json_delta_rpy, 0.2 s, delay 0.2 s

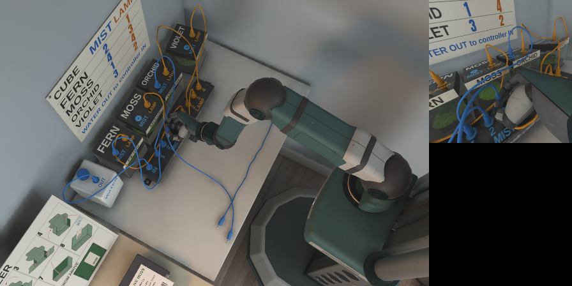R 682 100 78, 53 61 -59, 75 -66 0, 2, tips 18 34 107, 19 57 109, 7 45 62. Base. Camera 253 469 1361, 19 -31 -93, -83 -56 2

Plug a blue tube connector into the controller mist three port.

{"arm": {"position": {"x": -0.3, "y": -0.2, "z": -2.5}, "rotation": {"roll": -0.1, "pitch": -0.7, "yaw": 0.3}, "grip": 0.00}}
